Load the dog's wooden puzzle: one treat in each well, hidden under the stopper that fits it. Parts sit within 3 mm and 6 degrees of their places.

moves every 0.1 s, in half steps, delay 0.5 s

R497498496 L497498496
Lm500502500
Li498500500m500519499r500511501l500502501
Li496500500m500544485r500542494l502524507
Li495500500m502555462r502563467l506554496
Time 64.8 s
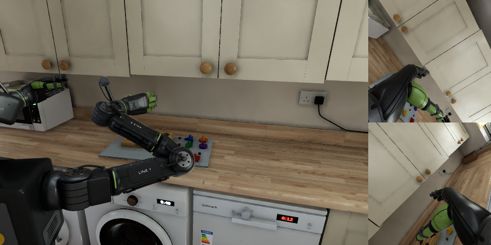C520 R457555491488513598598486513096t515488623i521606624m504606625r487607622l472604602e498598434 L389537477592482535537506407096t515512623i521394624m504394625r487393622l472396602e298589460

Lm502541456r503551448l507561468
Li498500500m502518469l505539455
Ll501511465
Lm500501494l500499484
Lm500500495r500499495l500499494
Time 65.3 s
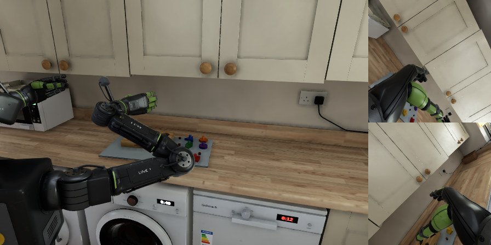C520 R457555491488513598598486513096t515488623i521606624m504606625r487607622l472604602e498598434 L389537476592483535537506407086t515512623i518395624m504428617r487422620l473411608e298589460

Ll501500497 B501499498
B503498491
Lr500500499 B507495482
R500498500 B510492473
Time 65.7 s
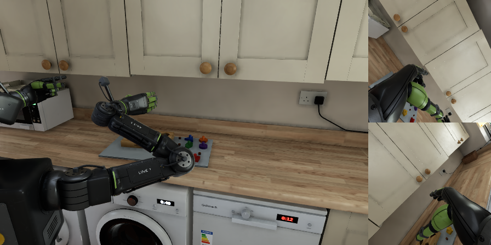C520 R457555491488513598598486513096t515488623i521606624m504606625r487607622l472604602e498598434 L389537476592483535537506407071t515512623i516395624m506457579r490460571l478462564e298589460

B513489465
B516487457
B519485449
B521483442
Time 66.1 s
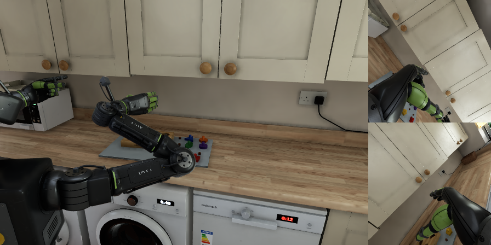C520 R459555490490513599598486512096t515488623i521606624m504606625r487607622l472604602e499598434 L391537477593482534535506407072t515512623i516395624m506456574r490459566l479461560e299589461

B523481435
B525479431
B526477426
B527476422
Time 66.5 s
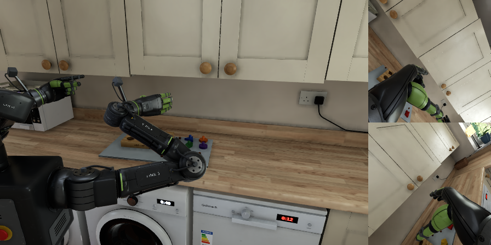C520 R476555486501513599599486501096t515488623i521606624m504606625r487607622l472604602e507598426 L406537481596483523524506403072t515512623i516395624m506456574r490460566l479461560e311589474

B528475419
B529475418
B530475417
B529475417
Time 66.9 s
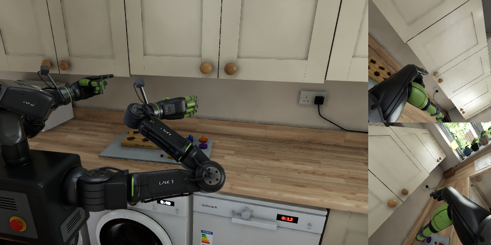C520 R502555475521513597597486481096t515488623i521606624m504606625r487607622l472604602e521598411 L433537484598482504505506400072t515512623i516395624m506456574r490460566l479461560e337589495

B529475418
B528476422
B527477424
B526478427
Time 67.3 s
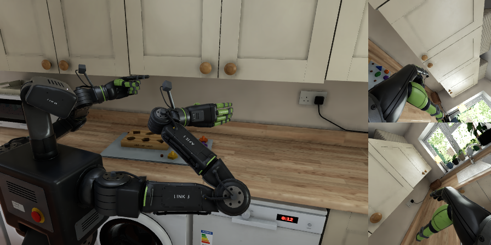C520 R531555454543513589590486458096t515488623i521606624m504606625r487607622l472604602e533598388 L466537479596483480481506402072t515512623i516395624m506456574r490460566l479461560e375589513

B524480433
B522482439
B520484445
B517486453
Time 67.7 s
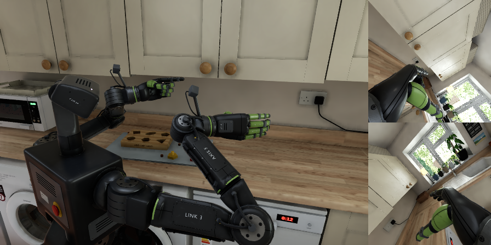C520 R554555428564513576577486438096t515488623i521606624m504606625r487607622l472604602e540598363 L497537468589483457458506410072t515512623i516395624m506456574r490460566l479461560e417589522

B514488460
B511491469
B509493478
B505496487
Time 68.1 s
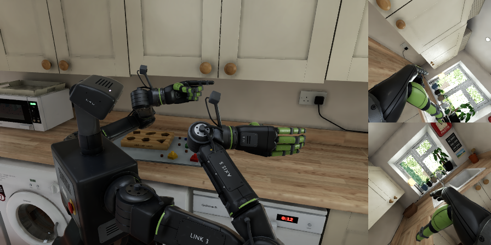C520 R568555402577513562564486424096t515488623i521606624m504606625r487607622l472604602e541598340 L520537453579483441441506420072t515512623i516395624m506456574r490460566l479461560e453589522

hold
hold
L492500503t500499500i500501500
L493512517501496504500t500488501i500511501
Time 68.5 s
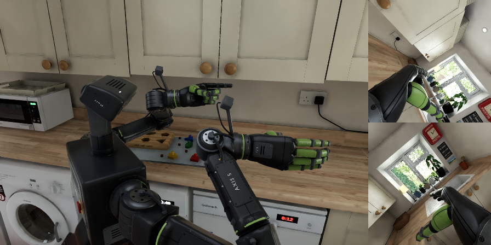C520 R573555386584513553555486417096t515488623i521606624m504606625r487607622l472604602e540597327 L531537442572483432432506427072t515512623i516395624m506456574r490460566l479461560e475589518

L490526536502492510500t500488501i500512501e493524509
L485540559503488516500t500485501i500515501e485536519
L484552574503484518500t500487500i500514500
L496558584503480520500t500487500i500513500
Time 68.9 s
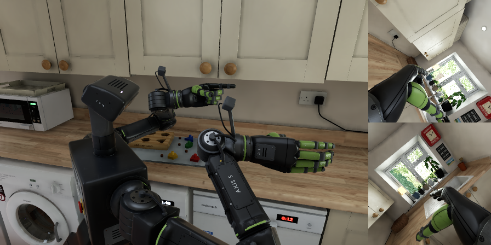C520 R573555385584513552553486417096t515488623i521606624m504606625r487607622l472604602e540597325 L532537441571482431431506428072t515512623i516395624m506456574r490460566l479461560e479589517

L510560587506480521500t500487500i500512500
L514558587506482521500t500488500i500512500
L511558589503482520500t500490500i500511500e444526540
L503558593503482520500t500492500i500504500
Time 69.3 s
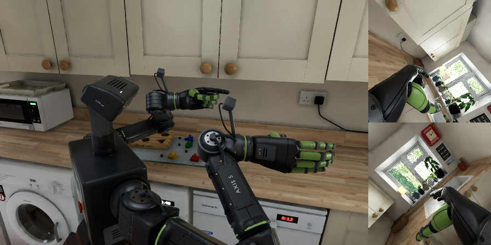C520 R574555385584513552553486417096t515488623i521606624m504606625r487607622l472604602e539598324 L530545450576490436436501423049t515497624i516410625m506456574r490460566l479461560e476594520

L497558594503482520500t500498500i500503500
L491556591503482520500t500497500i499502500
L485556592503482520500t500497499i500505499r500500499l500500499e434518527
L480556588503482520500t500498500i500501500r500501500e428514528
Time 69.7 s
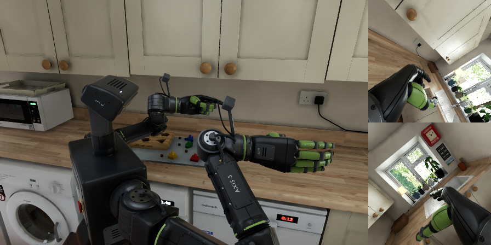C520 R573555385584513552553486417096t515488623i521606624m504606625r487607622l472604602e539598324 L532558469585504448448495415025t515482624i516426625m506456574r490460566l479461560e467601528

L476558589503482520500t500495499i500505499r500500499e425514524
L472558586503482520500t500501500i500498500r499500500e426514520
L468560586504480522500t500501500i500499500e428510516
L463562581506480521500
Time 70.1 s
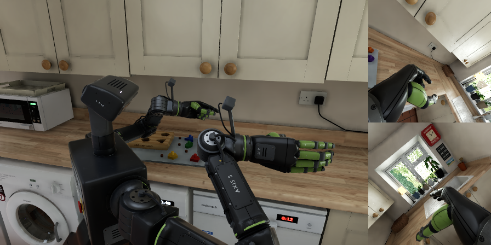C520 R573555385584513552553486417096t515488623i521606624m504606625r487607622l472604602e539598324 L532572489590518460461490409018t515477624i515431625m506457574r490460566l479461560e453607536

L460564578506480521500i499499501
L457566574504480522500r501500500
L455566572504480522500
L452568569504480522500
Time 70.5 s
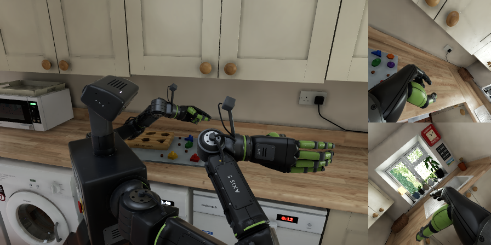C520 R573555385584513552553486417096t515488623i521606624m504606625r487607622l472604602e539598324 L527586509590532472475487404014t515474624i516433625m506457574r490460566l479461559e437611542

L450570563504480524500
L447572557504480524500e443490497
L447574557504478524500e447490497
L455572562504478524500
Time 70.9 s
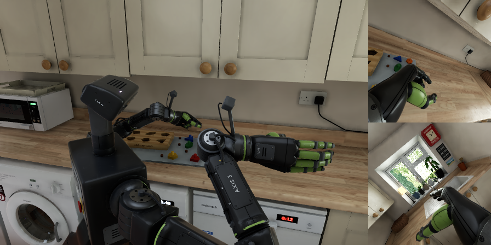C520 R573555385584513552553486417096t515488623i521606624m504606625r487607622l472604602e539597324 L518600526587547486491488401016t515475624i515430626m506457574r490460566l479461559e421612544

L469570570504480524500
L476570575504480522500l500500501
L480568574505482519500
L482558564505484517500
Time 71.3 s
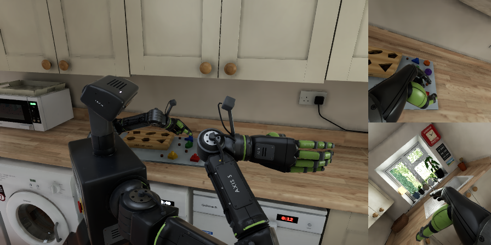C520 R573555385584513552553486417096t515488623i521606624m504606625r487607622l472604602e539598324 L507617540579562500508491401016t515475624i515430626m506457574r490460566l479461559e408612543

L488542549502486514500
L492522526501492508500
L497506507
hold
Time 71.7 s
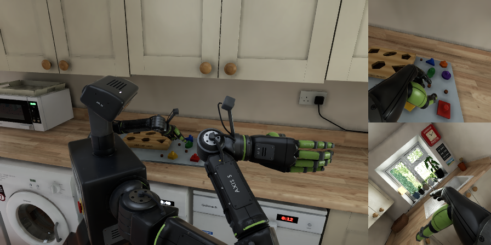C520 R573555385584513552553486417096t515488623i521606624m504606625r487607622l472604602e539598324 L500633556566574513524496403016t515475624i515430626m506457574r490460566l479461560e402612542

hold
hold
hold
L499494496
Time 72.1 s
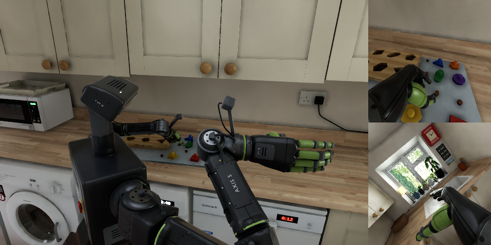C520 R573555385584513552553486417096t515488623i521606624m504606625r487607622l472604602e539598324 L497641565559579519531500405017t515475624i515430626m506457574r490460566l479461560e403614542

hold
L500496498
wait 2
L507520503
L513540508502500500500
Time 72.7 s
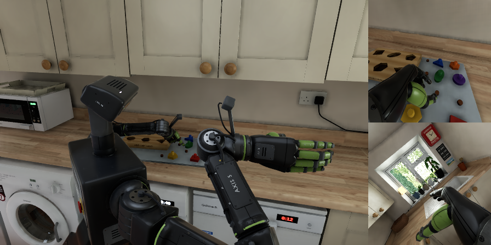C520 R573555385584513552553486417096t515488623i521606624m504606625r487607622l472604602e539598324 L498641565559579519531500405017t515475624i515430626m506457574r490460566l479461560e403615542

L518548511
L518546509
L515538508e514512498
L513528504
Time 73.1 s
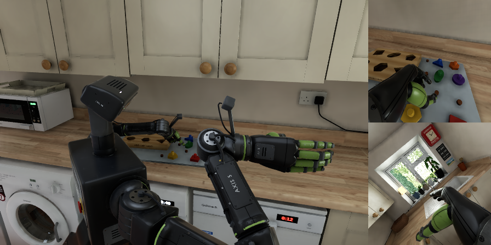C520 R573555385584513552553486417096t515488623i521606624m504606625r487607622l472604602e539598324 L498641565559578519531500405017t515475624i515430626m506457574r490460566l479461560e403615542

L507512503502500500500
hold
L498498498
hold
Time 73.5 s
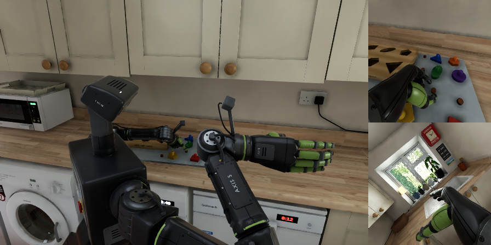C520 R573555385584513552553486417096t515488623i521606624m504606625r487607622l472604602e539598324 L502651567559579520531501405017t515475624i515430626m506457574r490460566l479461560e406619541

hold
hold
Lt500496500i500507499
L498498498
hold
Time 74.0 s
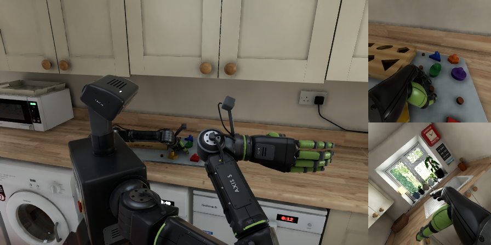C520 R573555385584513552553486417096t515488623i521606624m504606625r487607622l472604602e539597324 L503654568559578520531501405017t515475624i515430626m506457574r490460566l479461560e408620541

Lt500497500i501504500
Lt500497500i501504500
Lt499497500
Lt500496500i500504500
L498494500t500496500i500504500
L494476501t500499500i500501500
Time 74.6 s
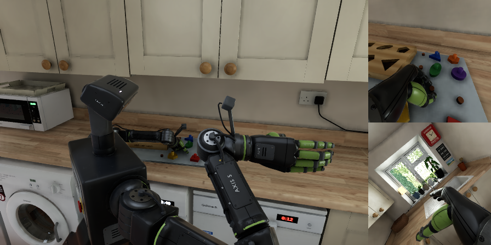C520 R573555385584513552553486417096t515488623i521606624m504606625r487607622l472604602e539597324 L503654568559578520531501405010t515472624i515437625m506457574r490460566l479461560e408620541

L485454505t500495498i500505498m500500499r500500499l500500499
L460438517500496500500i501505498m500500497r500500497l501500497
L434432531500494500500t500496499i500504499
L413446541500494500500t501495499i501505499m500500497r500500497l501500497
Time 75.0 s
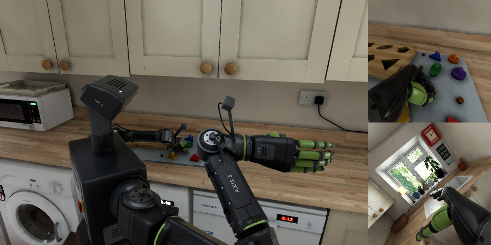C520 R573555385584513552553486417096t515488623i521606624m504606625r487607622l472604602e539597324 L503654568559578520531501405006t515469624i516440625m506457574r490460566l479461560e408620541

L402466546500492500500m500500497r500500497
L398488547500492500500m500500497l500499498
L398502547500492500500
L415508540500494500500m500500498r499499499l500499499
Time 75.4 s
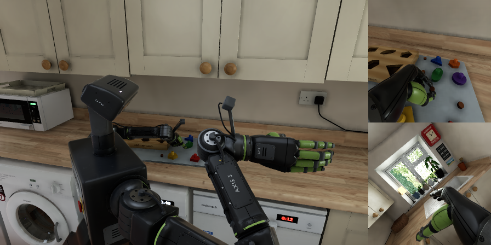C520 R573555385584513552553486417096t515488623i521606624m504606625r487607622l472604602e539597324 L499647570558578521532501405004t515468624i516441625m506456573r491460565l479461559e404616541

L434508531500496500500
L464504516
L488500504
hold
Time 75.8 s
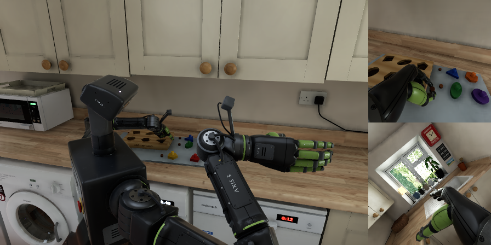C520 R573555385584513552553486417096t515488623i521606624m504606625r487607622l472604602e539597324 L480639579557578524537501407004t515468624i516441626m506456569r491460561l479461556e386603538

hold
hold
hold
L500500500
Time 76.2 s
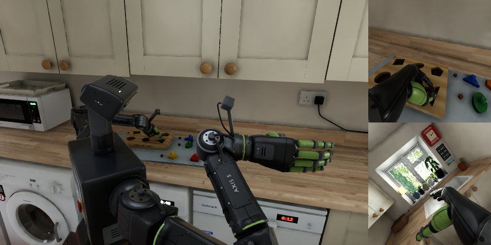C520 R573555385584513552553486417096t515488623i521606624m504606625r487607622l472604602e539597324 L465640586557578526540501408004t515468624i516442626m506456567r490459560l479460555e376591532

hold
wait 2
L498508500
L498516500
L498520500
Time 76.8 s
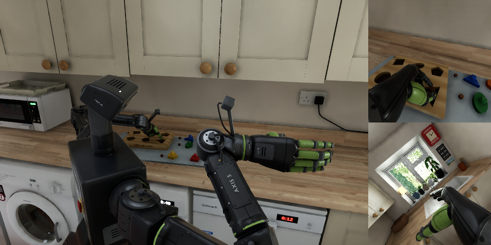C520 R573555385584513552553486417096t515488623i521606624m504606625r487607622l472604602e539597324 L465641586556578526540501408004t515468624i516442626m506456567r490459560l479460555e376591532

L498518498
hold
hold
hold
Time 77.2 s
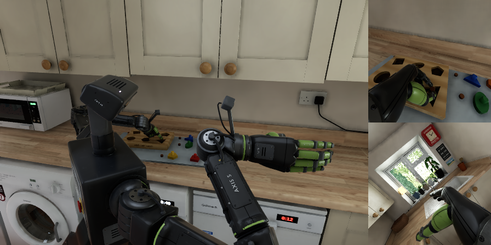C520 R573555385584513552553486417096t515488623i521606624m504606625r487607622l472604602e539597324 L465642586556579526540501408004t515468624i516442626m506456567r490459560l479460555e376591533

Lt500497499i500502499
L500496500t500499500i500501500
Lt500502500i500498500
Lt500505500i500496500
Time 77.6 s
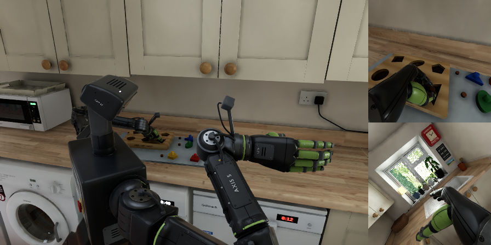C520 R573555385584513552553486417096t515488623i521606624m504606625r487607622l472604602e539597324 L465645586556578526540501408004t515468624i516442626m506456567r490459560l479460555e377592533

Lt500507500i499491500m500500502r500500502l500500501
Lt500505500i499492500l500501502
Lt500502500i499495500m500499503r500500504l500501504
Li499496500m500500502r500501503
Lt500499500m500500502r500500502
Li499498500m500500502r500500502
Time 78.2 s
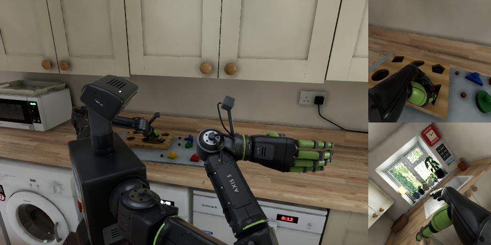C520 R573555385584513552553486417096t515488623i521606624m504606625r487607622l472604602e539597324 L465645586556579526540501408007t515470624i516440626m506456567r490459560l479460555e377592533

Lm500500502l501500501
L498500500i499498500m500500502
hold
Lm500500502
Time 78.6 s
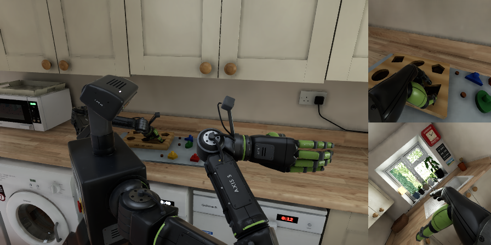C520 R573555385584513552553486417096t515488623i521606624m504606625r487607622l472604602e539597324 L465645586556578526540502408015t515475624i515433625m506456571r490460564l478461559e377592533

hold
Li500499501
L502490498
L503474495
L522462486
L549464468500502500500i500501499
L571474454500504500500i500502499
L583482448500506500500
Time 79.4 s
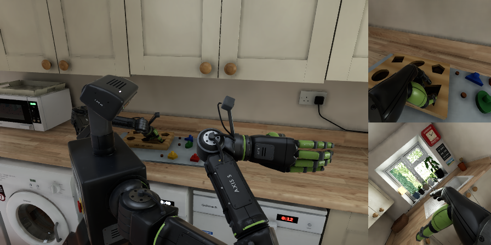C520 R573555385584513552553486417096t515488623i521606624m504606625r487607622l472604602e539597324 L465645587556578526540502408015t515474624i515432625m506456574r490460566l479461560e376592533

L586490445500506500500e576564530
L586494445500504500500
L586498445500504500500
L584506446500504500500
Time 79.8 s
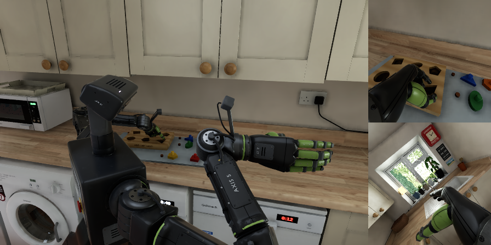C520 R573555385585513552553486417096t515488623i521606624m504606625r487607622l472604602e539597324 L470639583556579526540501408015t515474624i515431626m506456574r490460566l479461560e379595534

L580514446500506500500
L578520447
L569522452500504498500
L556516460500504498500
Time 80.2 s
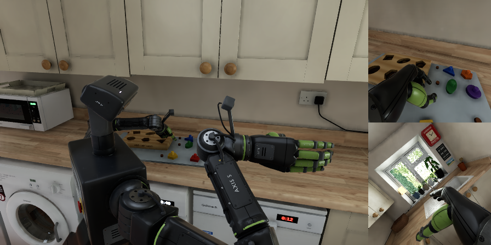C520 R573555385584513552553486417096t515488623i521606624m504606625r487607622l472604602e539598324 L488637572557579523536501407015t515474624i515432625m506456574r490460566l479461560e395608541

L535510476
L514504490
hold
hold
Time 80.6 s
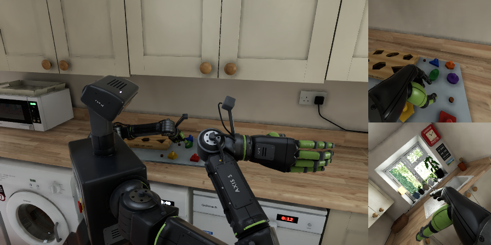C520 R573555385585513552553486417096t515488623i521606624m504606625r487607622l472604602e539598324 L506640561558579521533501406015t515474624i515432625m506456574r490460566l479461560e415619542

hold
hold
L510514511500502500500t500501500i500499500
L520530521e508506497
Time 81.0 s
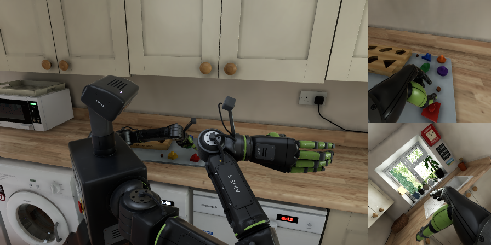C520 R573555385584513552553486417096t515488623i521606624m504606625r487607622l472604602e539598324 L515643555558579520532501405015t515474624i515432625m506456574r490460566l479461560e424624541

L524538522e510506496
L523534518
L518530513502502498500
L511524508
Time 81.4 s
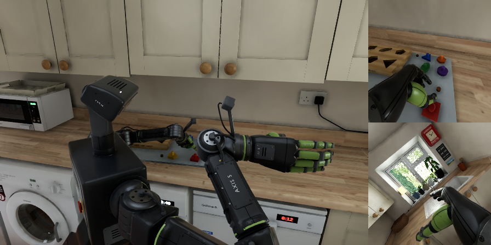C520 R573555385584513552553486417096t515488623i521606624m504606625r487607622l472604602e539598324 L515643555559578520532501405015t515474624i515432625m506456574r490460566l479461560e424624541

L505512503500500500500
hold
L498498498
hold
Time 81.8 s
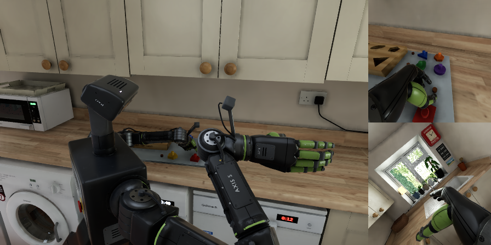C520 R573555385584513552553486417096t515488623i521606624m504606625r487607622l472604602e539597324 L520650560559579519531501405016t515475624i515431625m506456575r490460566l479461560e426625540

hold
hold
hold
hold
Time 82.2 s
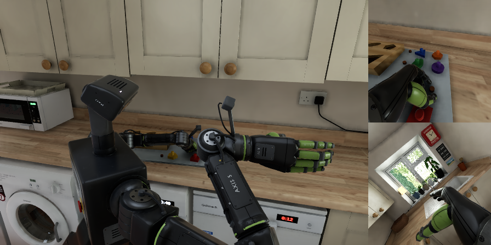C520 R573555385584513552553486417096t515488623i521606624m504606625r487607622l472604602e539597324 L522654561559578519530501405016t515475624i515431625m506456575r490460566l479461560e427627539

hold
Lt500495500i500504500
hold
L500500500i500504500
Lt500496500i500504500
L498498498i500504500
Lt500497500i500504500
Lt500496500i500504500
L498496500t500496500i500504500
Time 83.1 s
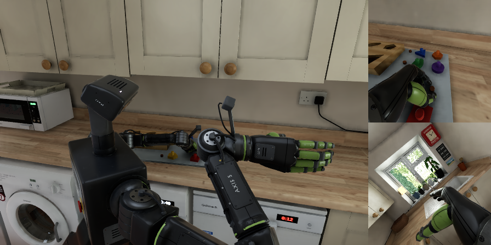C520 R573555385584513552553486417096t515488623i521606624m504606625r487607622l472604602e539597324 L522654561559578519530501405011t515471624i515434625m506456575r490460566l479461560e427627539

L494478501t500499499i500502499
L485460505500498500500t500495498i501506498m500500498r500500499l500500499
L458450515500494500500t501490497i502510497m500500497r500500497l500500497
L429448524500488500500t501489497
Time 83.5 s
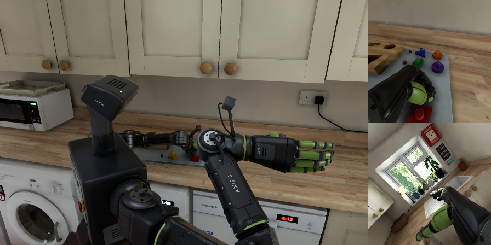C520 R573555385584513552553486417096t515488623i521606624m504606625r487607622l472604602e539597324 L522654561559578519530501405005t515468624i515438625m506456575r490460566l479461560e427627539

L412450531500486500500t501489497i501510497m500500497r500500497l501500497
L408456533500486500500t501489497m500500497r500500497l501499497e427462510
L404466534500484500500i501509497m500500497e422456507
L402474534500484500500m500500497r500500497l500500498
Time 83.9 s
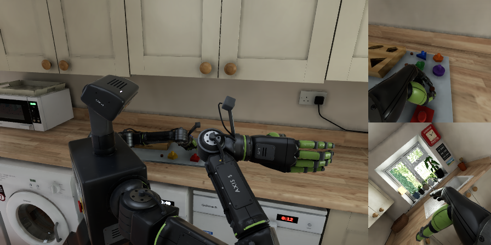C520 R573555385584513552553486417096t515488623i521606624m504606625r487607622l472604602e539597324 L520649562559578520531501405004t515467624i516440625m506456574r490460565l479461559e426626539

L504498497500500500500t499503502i499498502m500501505r500500505l500501505
Lt499502502
Lt500500502i500500502
Lt500497501i500503501
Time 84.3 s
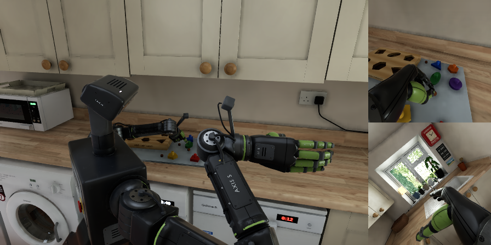C520 R573555385584513552553486417096t515488623i521606624m504606625r487607622l472604602e539597324 L501639568557578526541501409000t516459622i517447623m507456570r490460561l479460555e413619542

Lt500495500i500504500
L496498499t501496499i501505499
L496498503500496500500t500499499i500501499
L495498507498490502500t500507499i499492500
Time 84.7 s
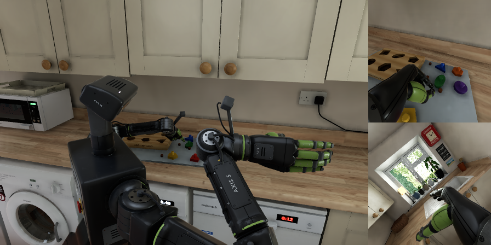C520 R573555385585513552553486417096t515488623i521606624m504606625r487607622l472604602e539598324 L499638569556578527543501410000t515461624i516445625m507457574r490460565l479461559e410617542

L494500511497482505500t500514500i498484501
L490500516495474505500t500514500i498482500
L489504518495470505500i499490499
L487506520495468507500
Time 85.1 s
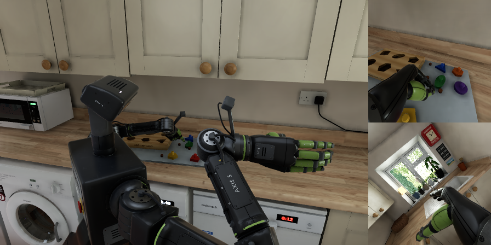C520 R573555385584513552553486417096t515488623i521606624m504606625r487607622l472604602e539598324 L499638569556578527543501410000t515459625i516447626m507457574r490460566l479461560e410617542

L487510518495468507500
L489512518495468507500
L490516516495468507500e537484502
L492516513495468507500e532454509
